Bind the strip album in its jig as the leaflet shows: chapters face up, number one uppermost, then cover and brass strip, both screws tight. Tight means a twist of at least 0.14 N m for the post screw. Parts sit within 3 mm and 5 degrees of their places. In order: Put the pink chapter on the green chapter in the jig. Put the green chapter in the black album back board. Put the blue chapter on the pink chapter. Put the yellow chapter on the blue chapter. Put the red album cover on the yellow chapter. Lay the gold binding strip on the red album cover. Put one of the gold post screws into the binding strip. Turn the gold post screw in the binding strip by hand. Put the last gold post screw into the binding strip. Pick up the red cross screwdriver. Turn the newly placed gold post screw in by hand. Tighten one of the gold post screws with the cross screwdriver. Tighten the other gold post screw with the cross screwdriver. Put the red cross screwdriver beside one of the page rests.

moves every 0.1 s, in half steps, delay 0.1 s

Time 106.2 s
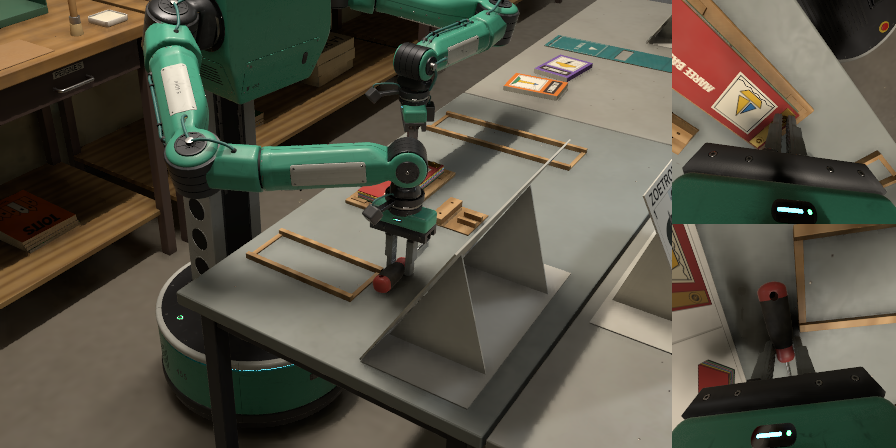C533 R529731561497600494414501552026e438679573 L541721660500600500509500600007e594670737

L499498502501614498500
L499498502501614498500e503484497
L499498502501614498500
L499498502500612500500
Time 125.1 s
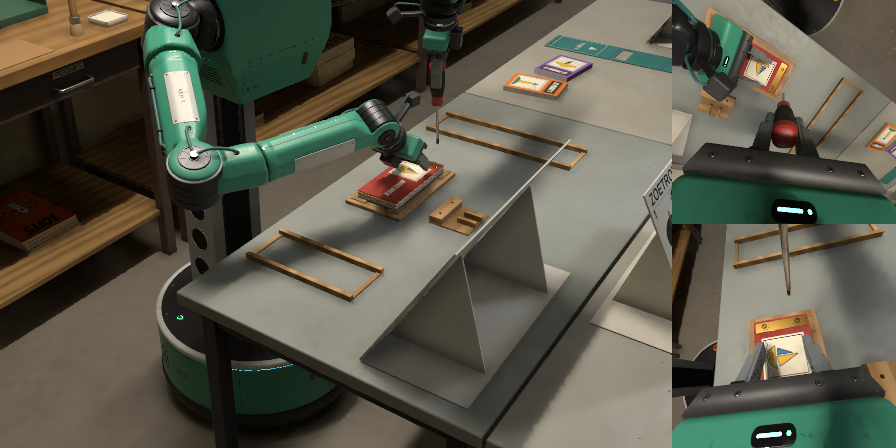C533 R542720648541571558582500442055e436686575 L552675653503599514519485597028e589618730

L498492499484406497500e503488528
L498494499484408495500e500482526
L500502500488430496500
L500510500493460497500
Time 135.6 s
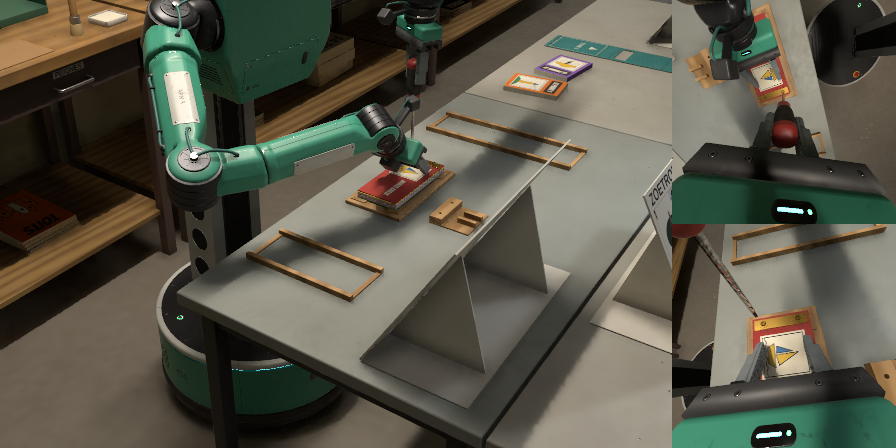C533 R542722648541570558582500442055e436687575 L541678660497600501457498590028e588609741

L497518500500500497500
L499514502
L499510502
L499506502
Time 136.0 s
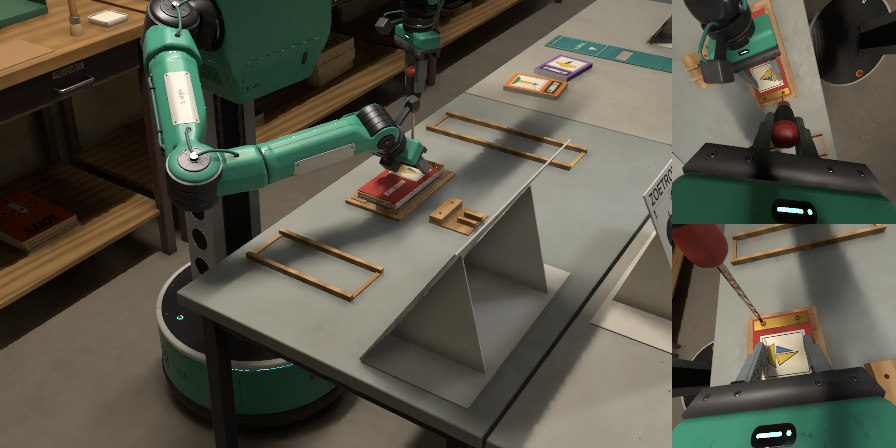C533 R542722648541570558582500442055e436687575 L541682660499600501457499590028e588611739

L499506502
L497506503
L497506503
hold
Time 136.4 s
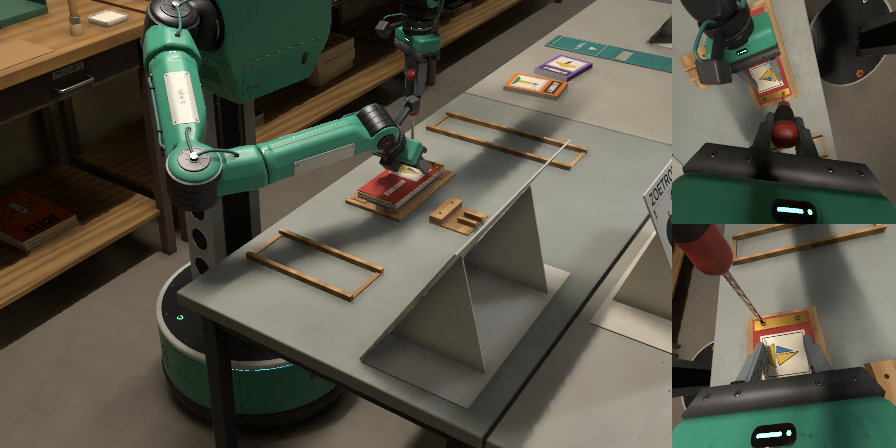C533 R542722648541570558582500442055e436687575 L540683660499600500457499590028e588611739

hold
hold
L500504503500546500500e503510497
L499504502501592498500
L500504500501612498500
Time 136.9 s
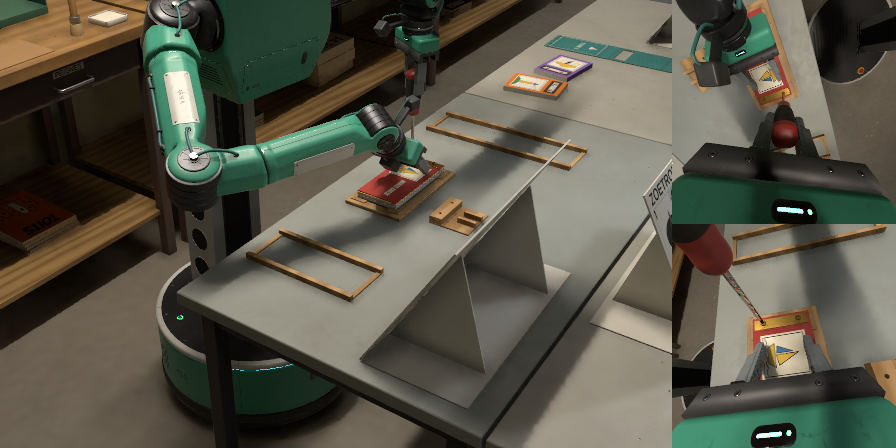C533 R542722648541570558582500442055e436687575 L540683660499600500468499595028e589612739

L500504500501612498500e511530493
L502504501500612500500
L502504501500614500500e510528498
L500504500498614499500
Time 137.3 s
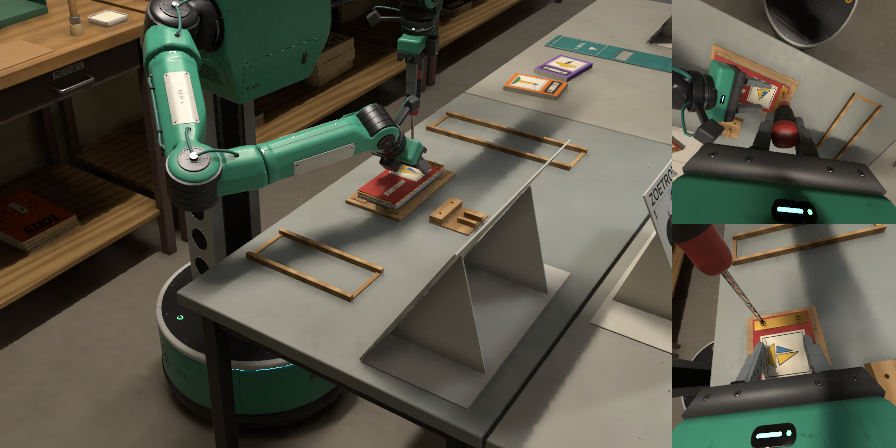C533 R542722648541570558582500442055e436687575 L540683660500600502547498588028e590617738

L500502500498614499500
L500502500498614499500e507524498
L500502500498614499500
L498502499498614499500
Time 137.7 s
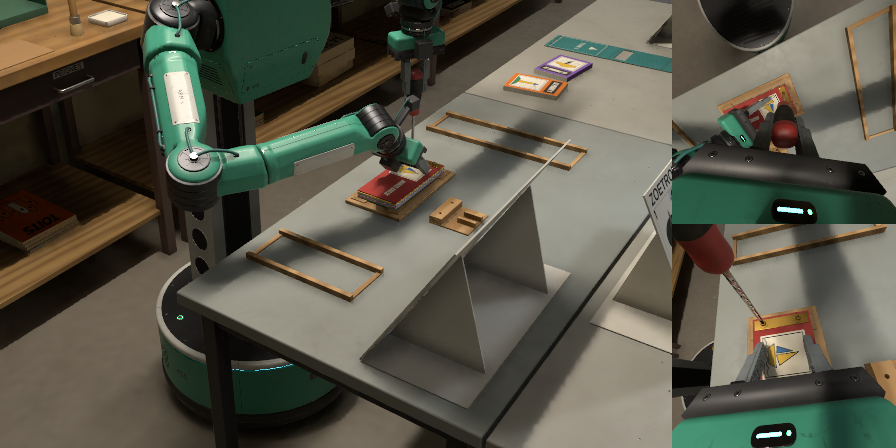C533 R542722648541570558582500442055e436687575 L541683661501600502597499526028e592622737

L498502499497614500500e506524499
L498502499499614502500
L498502499497614500500
L498502499499614502500e506526499
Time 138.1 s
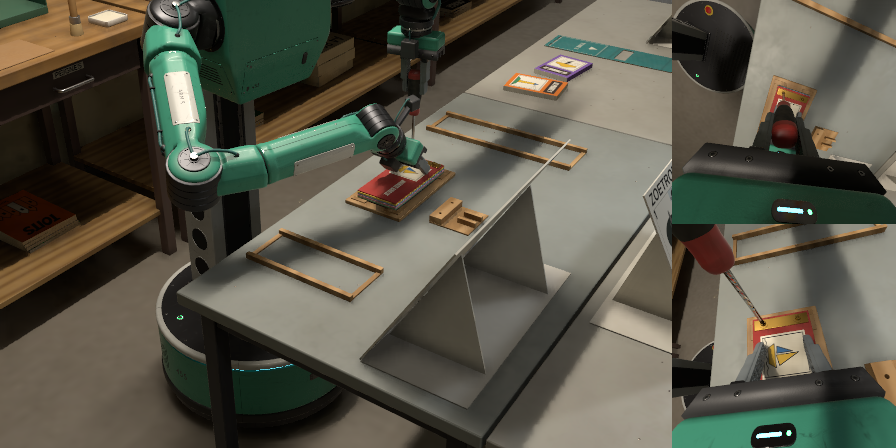C533 R542722648541571558582500442055e436687575 L541683660502600502584499446028e593626736

L498502499499606502500
L497502500499568502500
hold
L497502500497506503500
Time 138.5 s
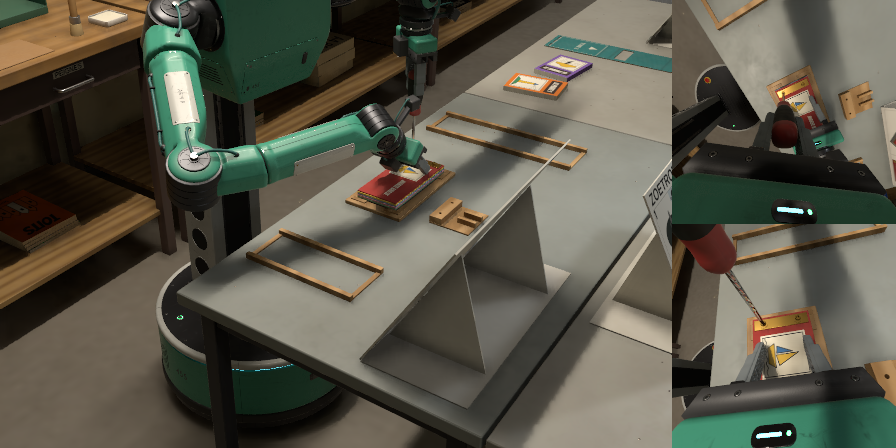C533 R542722648541570558582500442055e436687575 L541683660502600500530500405028e594630736

hold
hold
L496502499499546502500
L496502499499584502500e503516500
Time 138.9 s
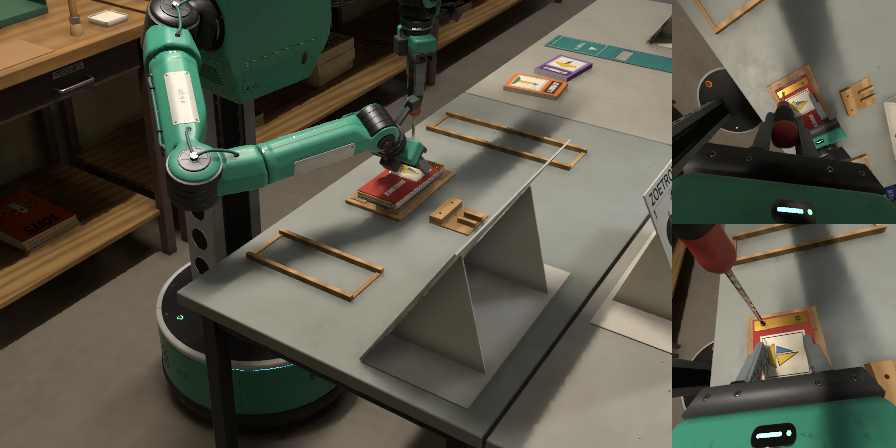C533 R542722648541570558582500442055e436687575 L541683661502600500528500404028e594630736

L496502499499566502500
L497502500499526502500
hold
hold
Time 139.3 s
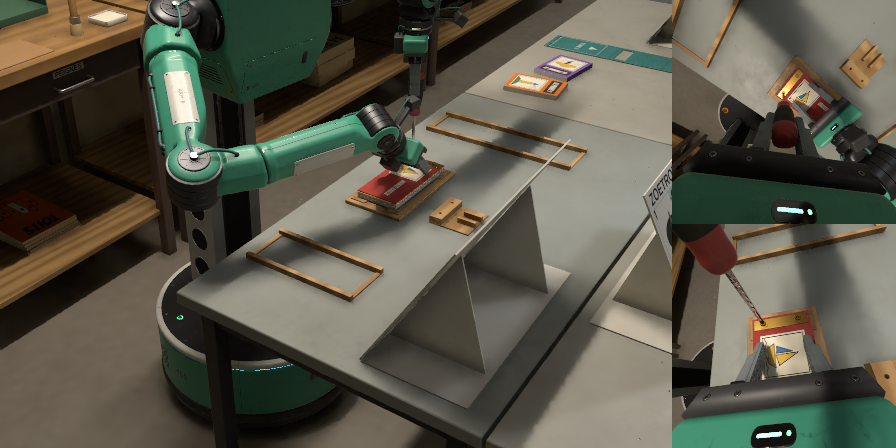C533 R542722648541570558582500442055e436687575 L541683660502600500487500401028e594632736

L496502499499546502500
L496502499500586503500
L497502500500568503500
hold
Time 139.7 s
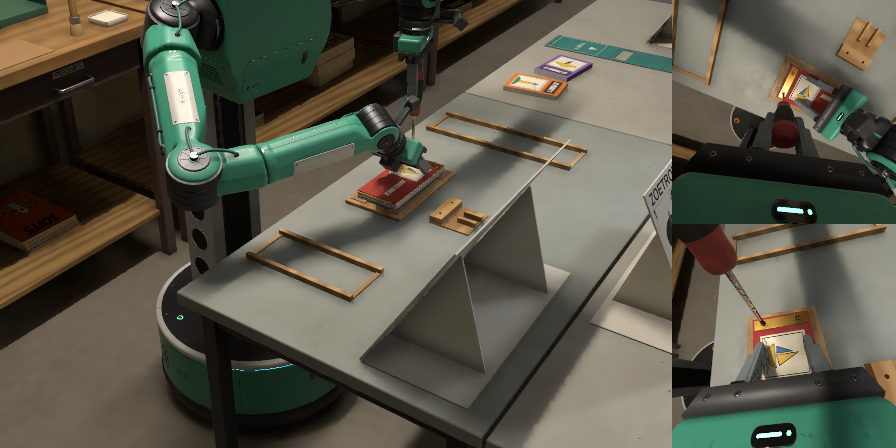C533 R542722648541570558582500442055e436687575 L541683660502600499458500409028e594634736

hold
hold
L496502502500548503500e500508500
L497502500500586503500
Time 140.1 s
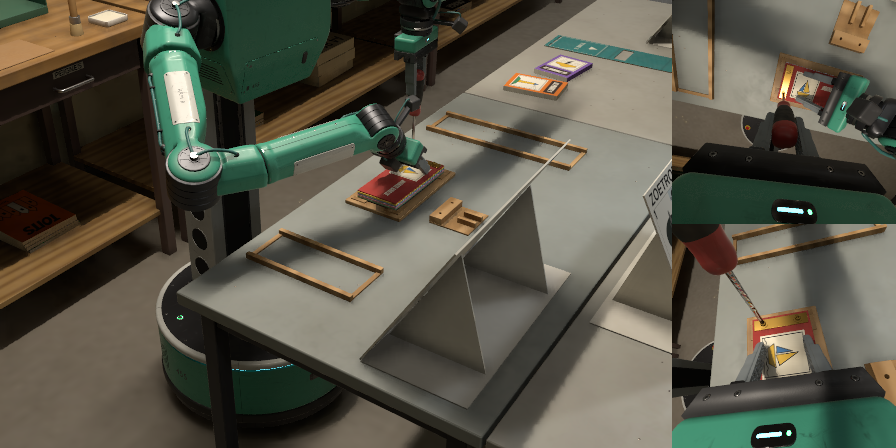C533 R542722648541570558582500442055e436687575 L541683660501600499448500414028e595635736

L496502502500568503500
hold
hold
hold
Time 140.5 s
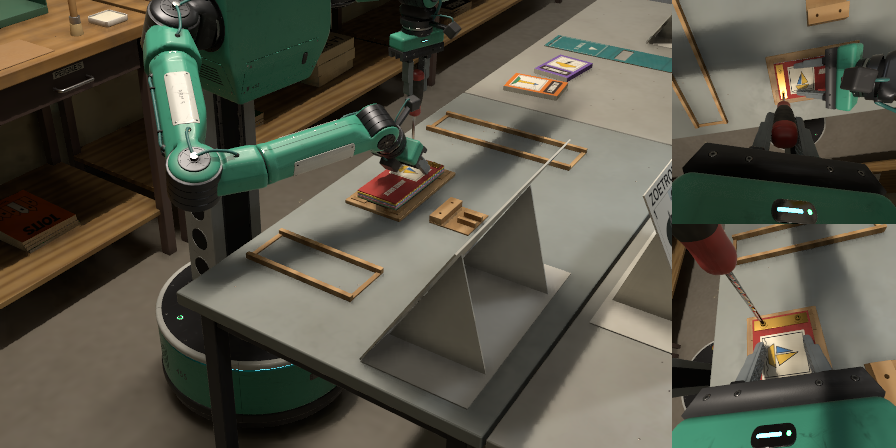C533 R542722648541570558582500442055e436687575 L541683660501600499418500442028e595636736

L497502500500516503500
L497502500500526503500
L496502502500520503500
L496502502
